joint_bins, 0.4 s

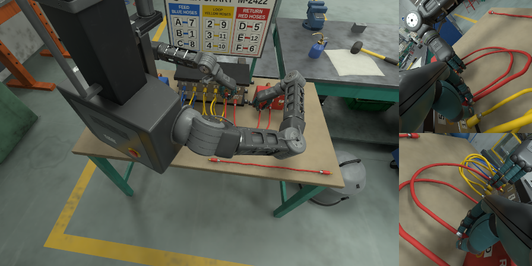R joints 51 51 -46 75 103 -96 -101, 532 -327 876, 9 7 -99, -45 89 2, 11, tips 16 31 126, 24 56 126, 6 57 126, -10 44 56. L joints 81 13 -89 99 64 -55 17, 463 -154 936, 12 2 -99, -33 94 -2, 11, tips 14 -31 125, 23 -56 126, 6 -58 126, -10 -43 56. Torso joints 307. Base. Camera -253 -393 1652, 50 28 -82, 49 -87 0

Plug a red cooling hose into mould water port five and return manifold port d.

133 122 127 119 125 125 125 0 128 128 128 128 128 128 128 128 128 128 128 128 128 130 129 124 131 129 122 0 128 128 128 128 128 128 128 128 128 128 128 128 128 128 128 128
